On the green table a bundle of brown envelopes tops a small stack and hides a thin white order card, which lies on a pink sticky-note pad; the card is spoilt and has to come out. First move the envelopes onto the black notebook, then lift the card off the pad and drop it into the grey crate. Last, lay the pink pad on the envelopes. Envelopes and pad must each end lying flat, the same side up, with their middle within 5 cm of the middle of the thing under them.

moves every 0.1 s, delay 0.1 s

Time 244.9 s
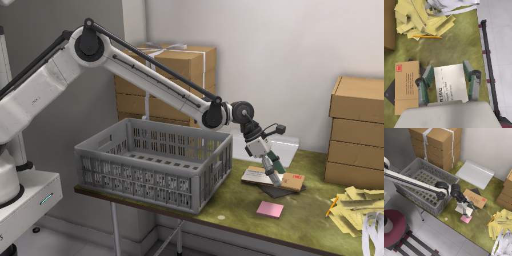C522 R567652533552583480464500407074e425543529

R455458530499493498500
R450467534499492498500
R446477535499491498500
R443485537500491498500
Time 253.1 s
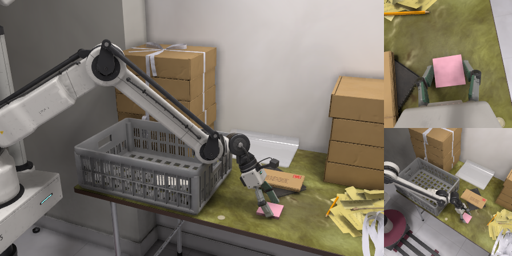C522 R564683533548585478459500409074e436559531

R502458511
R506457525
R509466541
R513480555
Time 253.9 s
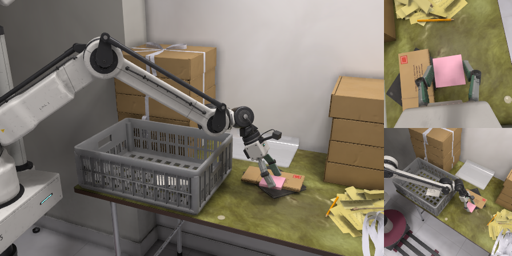C522 R570667554548585478458499409074e432557540

R515504562
R513510554
R510519543
R506524528
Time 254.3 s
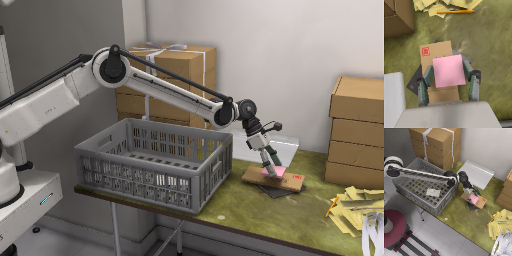C522 R575668574548585477458499409074e435567550

R503525516
R501520507
hold
hold
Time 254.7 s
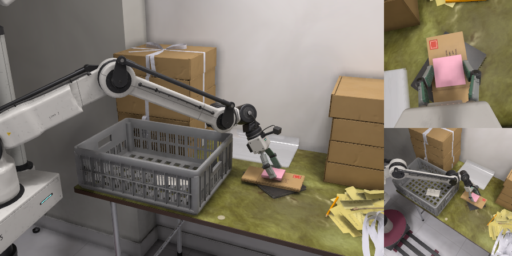C522 R576675582548585478458500409074e437575554

hold
R500500499
hold
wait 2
R500500500500501500540
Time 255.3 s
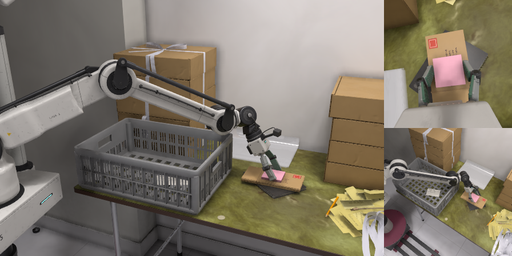C522 R576677582548585478459500409074e438576554

R500500500500501500540
R500500500500500500540
R500500500500500500539
hold
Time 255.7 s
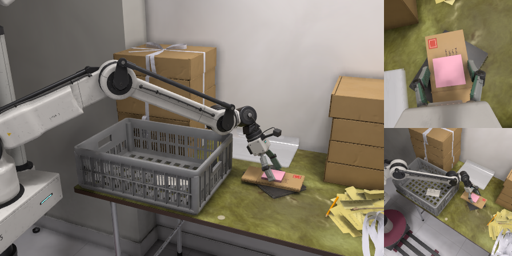C522 R576677582548585477458500409094e438576554

hold
hold
hold
R499493500
R498481501
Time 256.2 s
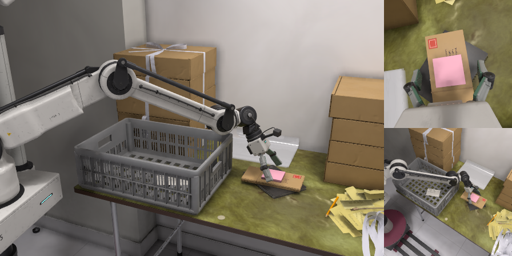C522 R576677582548585478458500409126e438576554

R495464502
R492450504
R486443507
R479442510
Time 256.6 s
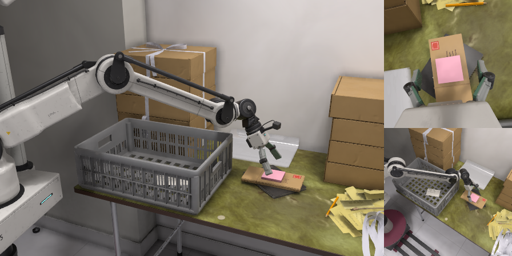C522 R575667582548585478458500409126e435570553

R475446512
R475453511
R480465509
R488479505
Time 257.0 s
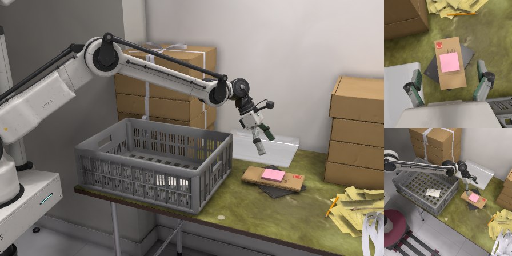C522 R568649586548585478458500409126e427556553

R495491502
hold
hold
hold
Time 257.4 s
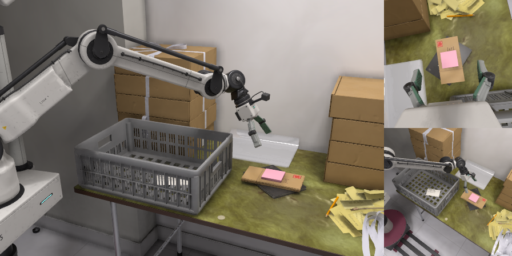C522 R565644587548585478458500409126e425552553

hold
hold
hold
hold
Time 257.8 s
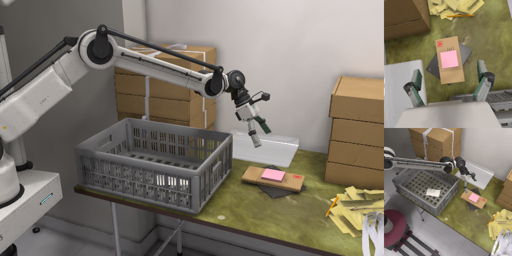C522 R565644587548585478458500409126e425552553

hold
hold
hold
hold
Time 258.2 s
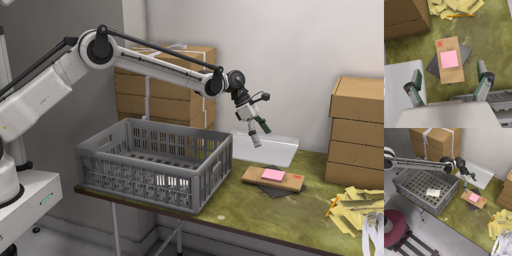C522 R565644587548585478458500409126e425552553

done
